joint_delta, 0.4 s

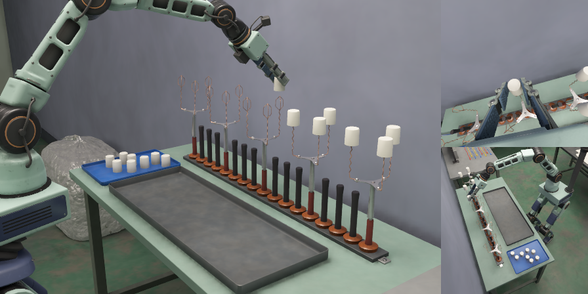R joints 1 36 -24 71 26 32 -17, 775 -211 380, 68 -19 -71, -27 -96 0, 33. Torso joints 302. Base. Camera -505 -1156 696, 70 64 -32, 67 -74 -2

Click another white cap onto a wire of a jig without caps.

R512510518514510480482468 B500500500
